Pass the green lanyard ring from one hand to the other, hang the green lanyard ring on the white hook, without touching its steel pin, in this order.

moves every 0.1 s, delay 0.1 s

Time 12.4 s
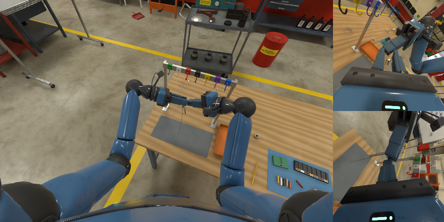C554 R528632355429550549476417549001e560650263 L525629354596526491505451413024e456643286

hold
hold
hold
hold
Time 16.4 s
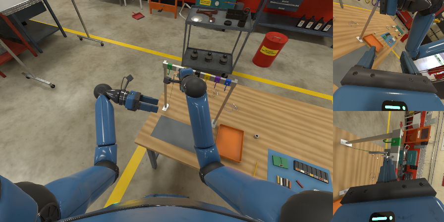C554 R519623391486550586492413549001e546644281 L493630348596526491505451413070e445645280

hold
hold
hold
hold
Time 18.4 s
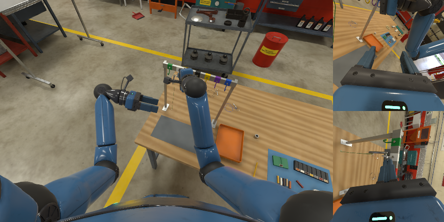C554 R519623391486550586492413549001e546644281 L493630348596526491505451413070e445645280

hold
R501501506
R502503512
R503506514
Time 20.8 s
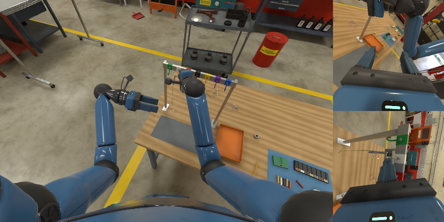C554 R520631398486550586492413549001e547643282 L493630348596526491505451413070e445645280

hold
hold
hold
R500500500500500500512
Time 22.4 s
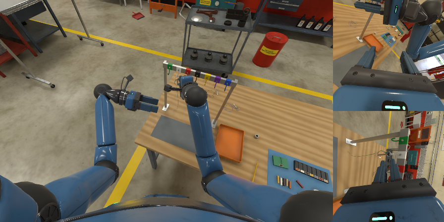C554 R520627383485550586492413549022e548647274 L493630348596526491505451413070e445645280

R498492467500500500540
R499495477
R500498489
hold
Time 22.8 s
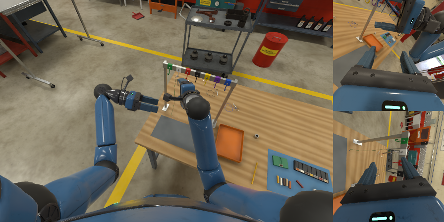C554 R519625370485549586492413549070e549650265 L493630348596526491505451413070e445645280

hold
hold
hold
hold
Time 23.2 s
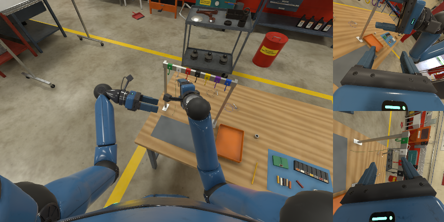C555 R519625370485550586492413549069e549650265 L493630348596526491505451413070e445645280

hold
hold
hold
hold
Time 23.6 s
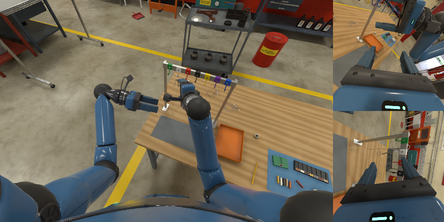C554 R519625370485550586492413549069e549650265 L493630348596526491505451413070e445645280

hold
hold
hold
hold
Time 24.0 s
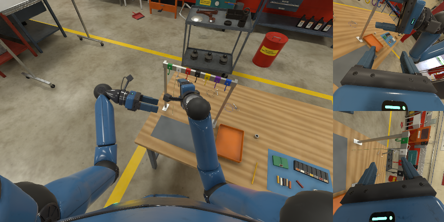C554 R519625370485550586492413549069e549650265 L493630348596526491505451413070e445645280

hold
hold
hold
hold
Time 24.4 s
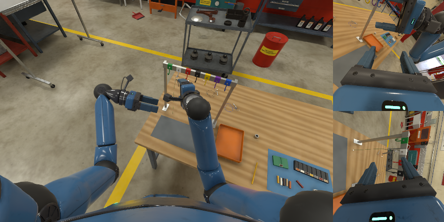C554 R519625370485550586492413549069e549650265 L493630348596526491505451413070e445645280

hold
hold
hold
hold
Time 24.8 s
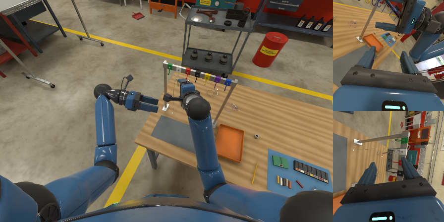C554 R519625370485550586492413549069e549650265 L493630348596526491505451413070e445645280

hold
hold
hold
hold
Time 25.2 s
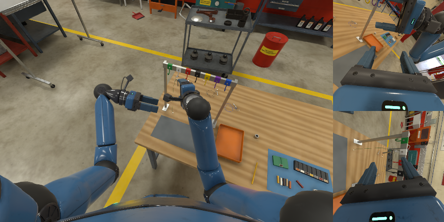C554 R519625370485550586492413549069e549650265 L493630348596526491505451413070e445645280

hold
hold
hold
hold
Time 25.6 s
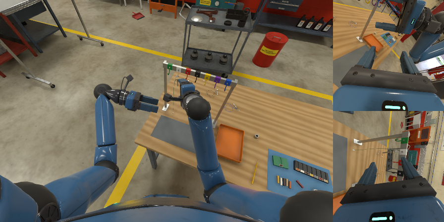C554 R519625370485550586492413549069e549650265 L493630348596526491505451413070e445645280

hold
hold
hold
hold
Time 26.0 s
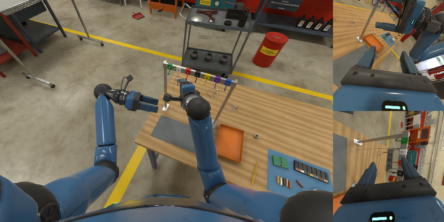C554 R519625370485550586492413549069e549650265 L493630348596526491505451413070e445645280

hold
hold
hold
hold
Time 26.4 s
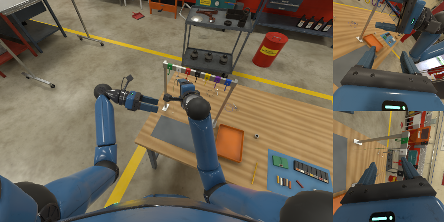C554 R519625370485550586492413549069e549650265 L493630348596526491505451413070e445645280

hold
hold
hold
hold
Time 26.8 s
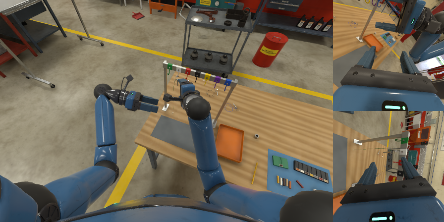C554 R519625370485550586492413549069e549650265 L493630348596526491505451413070e445645280

hold
hold
hold
hold
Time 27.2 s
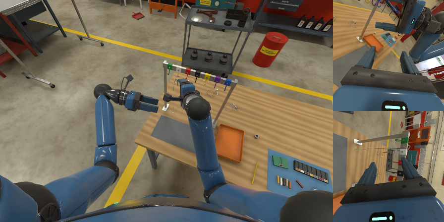C554 R519625370485550586492413549069e549650265 L493630348596526491505451413070e445645280

hold
hold
hold
hold
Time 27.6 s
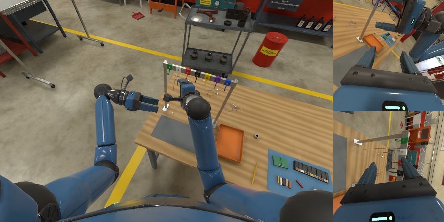C554 R519625370485550586492413549069e549650265 L493630348596526491505451413070e445645280

hold
hold
hold
hold
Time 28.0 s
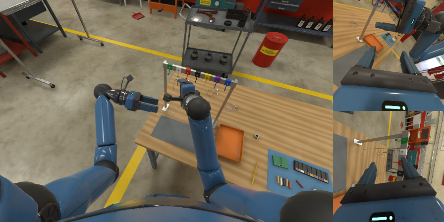C554 R519625370485550586492413549069e549650265 L493630348596526491505451413070e445645280

hold
hold
hold
hold
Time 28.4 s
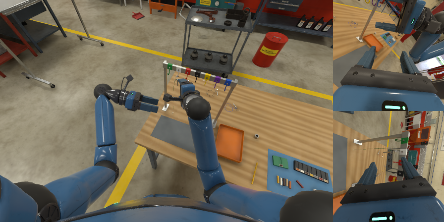C554 R519625370485550586492413549069e549650265 L493630348596526491505451413070e445645280

done
